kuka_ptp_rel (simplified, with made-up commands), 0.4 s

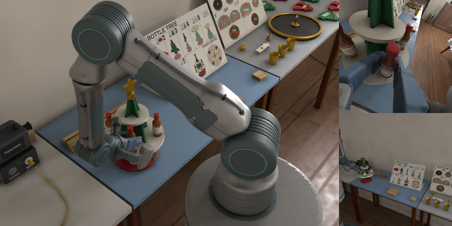R joints -18 50 124 -73 57 -5, 443 -79 153, 7 -83 -56, -100 -7 -2, 28. Torso joints 288. Base. Camera -177 644 1074, 43 -63 -65, -83 -56 0

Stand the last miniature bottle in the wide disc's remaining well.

PTP_REL {A1 0.11, A2 1.22, A3 -0.43, A4 -0.59, A5 -0.23, A6 0.90}
GRIP(24.2)
